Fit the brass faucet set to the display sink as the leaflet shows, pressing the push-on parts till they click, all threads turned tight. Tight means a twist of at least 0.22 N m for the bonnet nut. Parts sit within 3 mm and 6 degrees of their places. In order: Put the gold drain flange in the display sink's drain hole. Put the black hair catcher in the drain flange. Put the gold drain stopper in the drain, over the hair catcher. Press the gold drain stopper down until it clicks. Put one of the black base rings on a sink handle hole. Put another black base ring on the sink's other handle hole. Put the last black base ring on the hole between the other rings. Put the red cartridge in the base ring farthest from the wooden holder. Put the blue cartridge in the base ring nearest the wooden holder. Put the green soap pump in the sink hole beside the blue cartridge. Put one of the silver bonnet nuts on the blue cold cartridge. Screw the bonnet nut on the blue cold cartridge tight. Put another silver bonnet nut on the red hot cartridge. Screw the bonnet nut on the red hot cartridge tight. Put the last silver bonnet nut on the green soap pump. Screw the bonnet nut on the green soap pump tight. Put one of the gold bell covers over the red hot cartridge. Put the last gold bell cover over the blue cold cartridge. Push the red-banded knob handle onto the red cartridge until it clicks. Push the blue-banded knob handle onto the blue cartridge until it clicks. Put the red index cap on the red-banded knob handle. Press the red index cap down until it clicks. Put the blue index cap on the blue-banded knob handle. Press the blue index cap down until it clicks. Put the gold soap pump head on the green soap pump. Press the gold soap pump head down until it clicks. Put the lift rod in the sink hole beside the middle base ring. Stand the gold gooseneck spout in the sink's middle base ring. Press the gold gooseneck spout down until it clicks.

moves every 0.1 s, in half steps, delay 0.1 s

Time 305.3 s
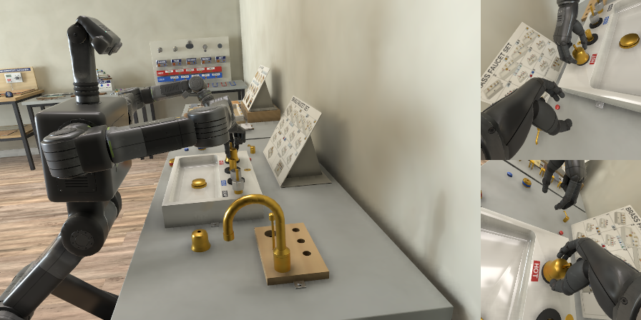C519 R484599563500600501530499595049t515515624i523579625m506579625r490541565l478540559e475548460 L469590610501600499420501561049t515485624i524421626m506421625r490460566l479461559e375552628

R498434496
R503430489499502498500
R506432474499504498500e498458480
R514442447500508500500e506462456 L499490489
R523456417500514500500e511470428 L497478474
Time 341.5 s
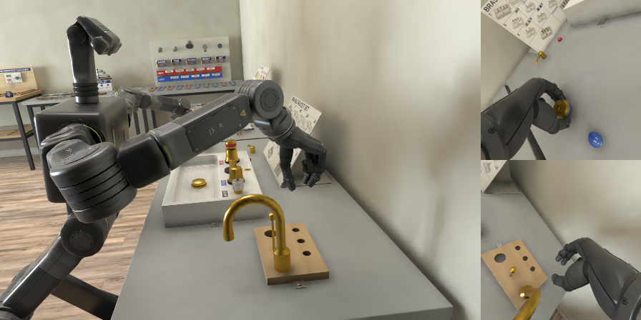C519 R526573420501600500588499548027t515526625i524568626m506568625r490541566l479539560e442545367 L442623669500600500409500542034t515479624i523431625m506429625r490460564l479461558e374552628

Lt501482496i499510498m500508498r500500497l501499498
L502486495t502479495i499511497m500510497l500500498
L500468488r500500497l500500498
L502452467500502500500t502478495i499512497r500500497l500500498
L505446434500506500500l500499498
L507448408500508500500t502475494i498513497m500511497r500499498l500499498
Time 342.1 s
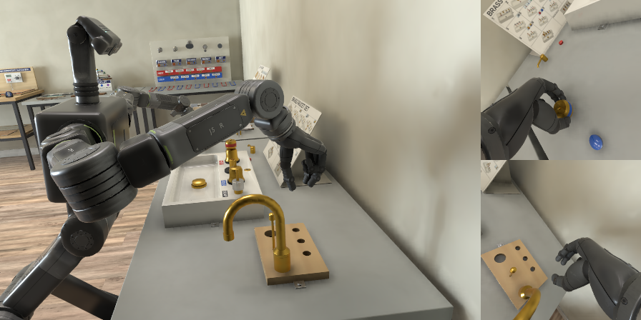C519 R526573420501600500588499548027t515526625i524568626m506568625r490541566l479539560e442545367 L443618666500600500410500543033t515479624i524432625m506430625r491460560l479461554e370550627

L507456396500506500500t502472492i498514496m500513496l500499498e445482482
L509464391500506500500t503469490i498516495m499514495r499499498
L509470391499508498500l500499499
L509472391497508499500r499499499
L509472391498508501500r500498499
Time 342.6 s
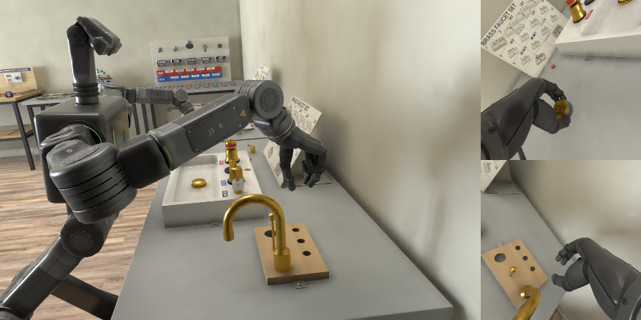C519 R526573420501600500588499548027t515526625i524568626m506568625r490541566l479539560e442545367 L444608640501600500413500549032t515478624i525432625m506430625r490459557l478459551e357545622

L510472390498508501500
L510472390500508500500
L510472390499508498500
L513472390499506498500
L518472390498506501500
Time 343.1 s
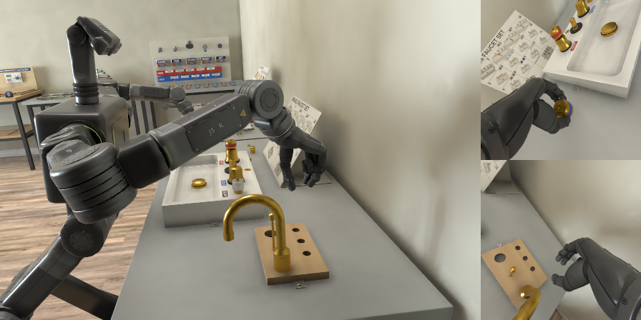C519 R526573419501600500588499548027t515526625i524568626m506568625r490541566l479539560e442545367 L447601612501600500416500555032t515478624i525432625m506430625r490457556l478459551e352541620

L521472393498508501500
L528472396498508501500
L531472394499508498500
L534474395499506498500
L538472398498506501500
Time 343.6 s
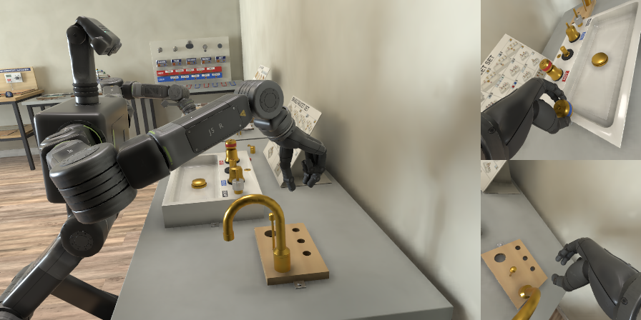C519 R526573419501600500588499548027t515526625i524568626m506568625r490541566l479539560e442545367 L453594584501600500420500560032t515478624i525432625m506430625r490457556l478459551e361542624

L544472401498506501500
L548472401500508500500
L551474402499508498500e654568498
L554472402499506498500e657556483
L552472403500506500500e655538466
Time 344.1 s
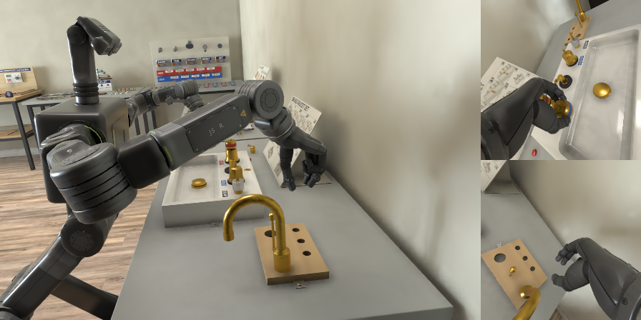C519 R526573419501600500588499548027t515526625i524568626m506568625r490541566l479539560e442545367 L464588557500600500424501565032t515478624i525432625m506430625r490457556l478459551e394558628

L551472402500508500500
L551472402500508500500
L549474402499508498500
L549478405499508498500
L547482406499508498500
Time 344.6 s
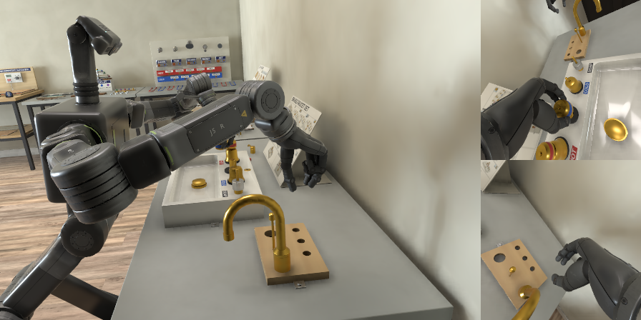C519 R527573419500600500588499548027t515526625i524568626m506568625r490541566l479539560e442545367 L478581532500600500428500570032t515478624i525432625m506430625r490457556l478459551e431564615

L542488418
L532496437500504500500
L520504462
L509508479499502498500
L504508491
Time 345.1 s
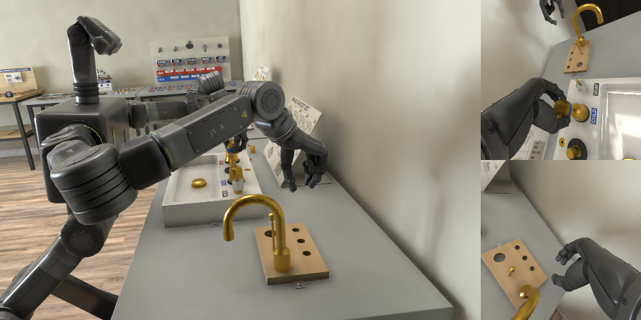C519 R527573419500600501588499548027t515526625i524568626m506568625r490541566l479539560e441545367 L488580513500600500432500573032t515478624i525432625m506430625r490457556l478459551e449564599

L501508497
hold
L498500501
hold
L496498502
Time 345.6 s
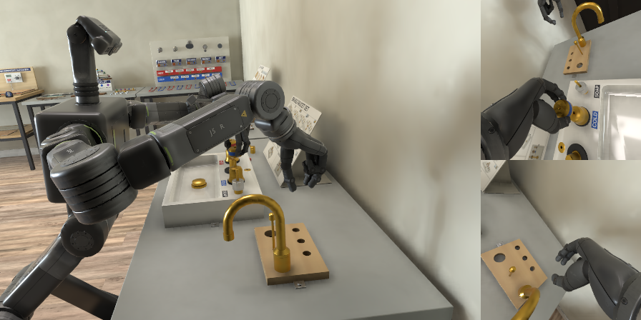C519 R527573419500600501588499548027t515526625i524568626m506568625r490541566l479539560e441545367 L489582511500600500432501573032t515478624i525432625m506430625r490457556l478459551e450565598

hold
Li497517495m500515494
hold
L497498504
L496498505
L496498505500502500500
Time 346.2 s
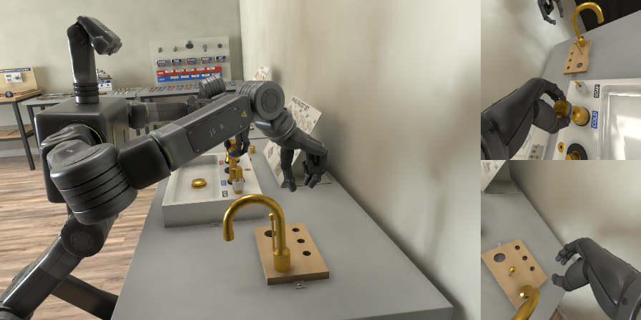C519 R527573419500600501588499548027t515526625i524568626m506568625r490541566l479539560e441545367 L489582511500600500432501573032t515478624i524432625m506430625r490457556l478459551e450565598

hold
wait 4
L496498502
L496502502
L496506502
L496506502
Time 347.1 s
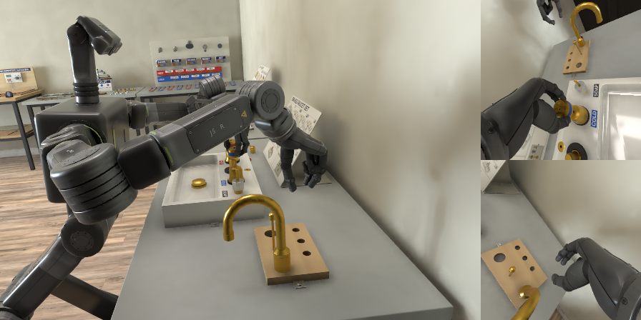C519 R527573419500600501588499548027t515526625i524568626m506568625r490541566l479539560e441545367 L489582512500600500433501574032t515478624i524432625m506430625r490457556l478459551e449566598

L496504502
L496504502
L497504504
L497502504
L496504502
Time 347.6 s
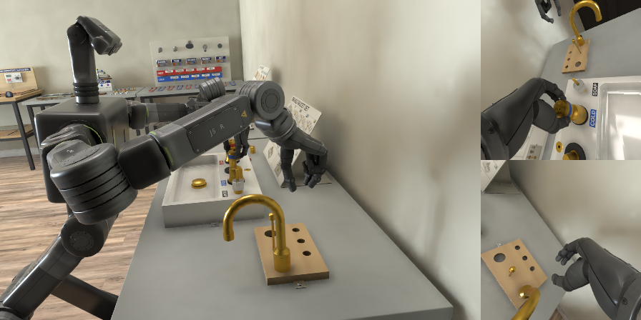C519 R527573419500600501588499548027t515526625i524568626m506568625r490541566l479539560e441545367 L488585512500600500433501574032t515478624i524432625m506430625r490457556l478459551e449567599

L498506501
L498510501
L496512502
L497510504
L497508504
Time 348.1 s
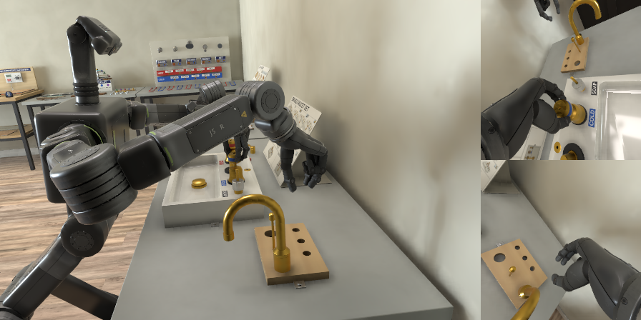C519 R527573419500600501588499548027t515526625i524568626m506568625r490541566l479539560e441545367 L488587512500600500433500574032t515478624i524432625m506430625r490457556l478459551e448568599

L496510502
L496510502
L496508502
hold
hold
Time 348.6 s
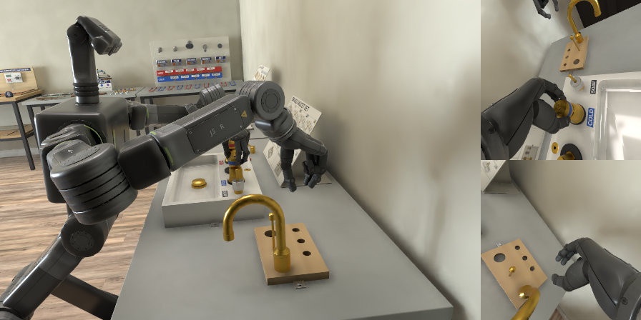C519 R527573419500600501588499548027t515526625i524568626m506568625r490541566l479539560e441545367 L488590512500600500433501574032t515478624i524432625m506430625r490457556l478459551e448570599

L498498501t504465487i497520493m500517493
Lt506452477i496527489m499524489e501494502
L498502501t507450475i496528489m499525489
L499506503t507448473i497530487m499527487
L499512503i498530488m500527487
L499516503
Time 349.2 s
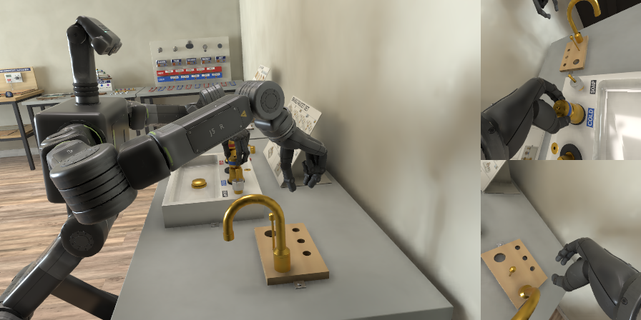C519 R526573419501600501588499548027t515526625i524568626m506568625r490541566l479539560e441545367 L488590511501600499433501574031t515478624i520432625m505431624r490457556l478459551e448569600

L497520504
L496524502
L496528502t509447472i490523490m496526488
L497530504
hold
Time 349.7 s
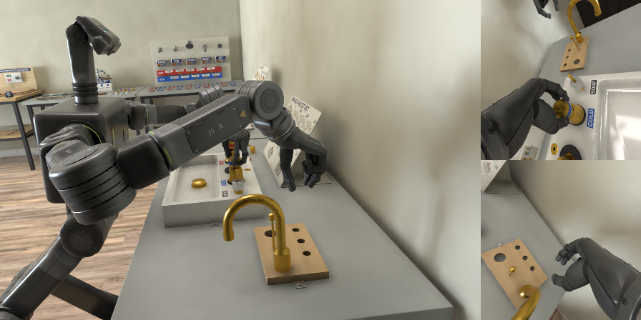C519 R526573419501600501588499548027t515526625i524568626m506568625r490541566l479539560e442545367 L488591511502600499432502574029t511479624i530438624m511431624r490457556l478459551e447570600

hold
hold
L501528506
L501532506
L501536506
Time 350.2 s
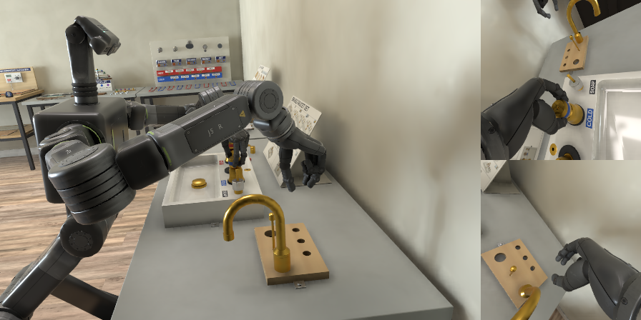C519 R526573419501600501588499548027t515526625i524568626m506568625r490541566l479539560e442545367 L488591511502600499433502574028t507477623i529438624m513430624r490457556l478459551e447570600

L501538506
hold
hold
L502514504501500502500t507471491i495511496m495514496
L499502503t501500500i500501500m500501500
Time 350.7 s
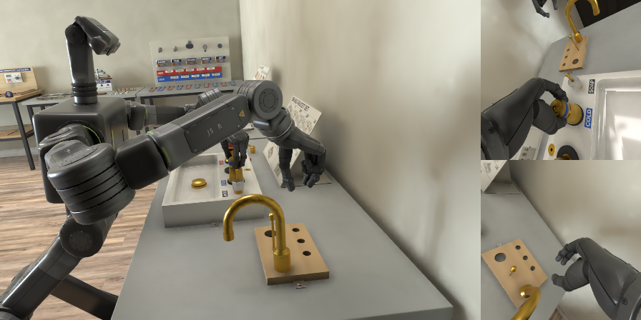C519 R526573419501600501588499548027t515526625i524568626m506568625r490541566l479539560e442545367 L488592511502600499433502574028t506477623i528438624m513430624r490457556l478459551e447571600

L499500503500500500500t500501500i500499500m501500500
L499500503t501501500i501499500m501499500
Lt501501500i500498500m501498500
Lt501501500i500498500m500498500
Lt504507500i500489500m499491500r500500503l500500502
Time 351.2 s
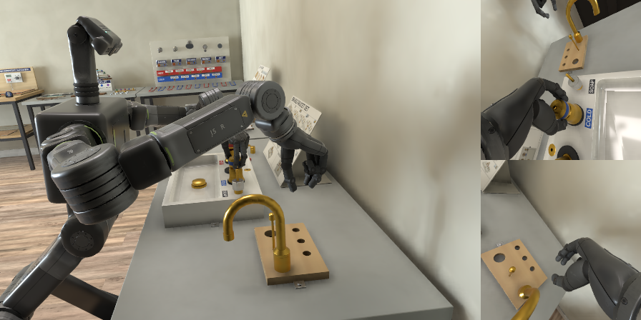C519 R527573419500600501588499548027t515526625i524568626m506568625r490541566l479539560e442545367 L488592511502600499433502574034t506481623i529436624m513428624r490457556l478459551e447571600

Lt506506501i498485501m497491501r500501504l500501503
Lt506503501i497489501m495494501r500502507l501502506
L498494501t505499501i496496501m495499501
L498476501m496503500r500500503l500500503
L499454503t502498500i498501500r500500502l500500502
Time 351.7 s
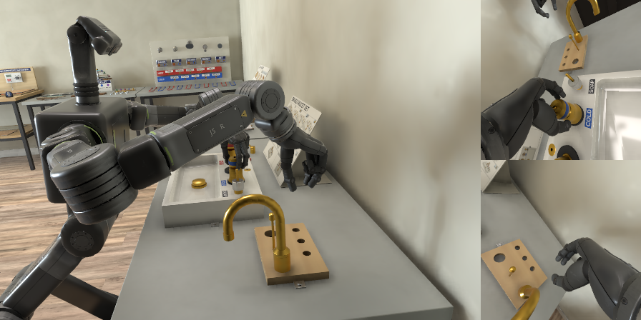C519 R527573419501600501588499548027t515526625i524568626m506568625r490541566l479539560e441545367 L488592511502600499433502574050t513486624i526422625m509419625r490459563l479460556e447571600

L499438507r500500502l500500502
L505436518
L522456552r500500502
L538484586t500498500i500503500m500502500
L546506605t500495500i500505500m500505500
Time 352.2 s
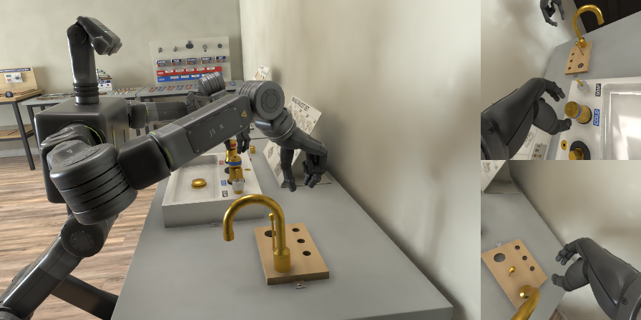C519 R526573419501600501588499548027t515526625i524568626m506568625r490541566l479539560e441545367 L490579515502600499433502574046t515484624i524423625m507422625r490459565l479460559e447564601

L547518607
L546522605501500502500t500495500i500505500m500505500e457506537
L541526605t500496500i500504500m500505500e458504532
L535526606t500496500m500505500e459506529
L529526607t501495499i499502500m500502500r500500499
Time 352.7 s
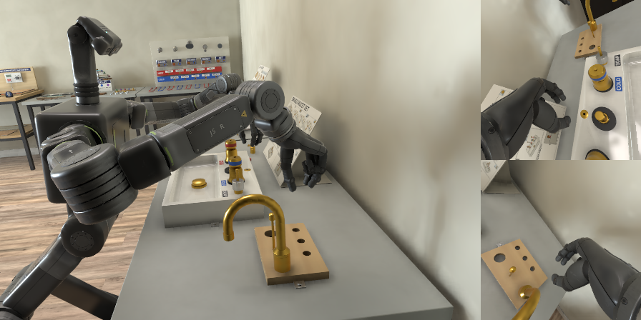C519 R527573419500600501588499548027t515526625i524568626m506568625r490541566l479539560e441545367 L503584543501600499433501574034t515478624i524430625m507429625r490459566l479460559e436566611

L521526609t502478494i499511498m499510497r500500498l500500499
L513526611t500496499i500502499m500502499r500501500l500501500
L506528615t501484495i499509498m500509497r500500498l500500499
L498526613t499511503i500494501m500495502r500500501l501500501
L488526611
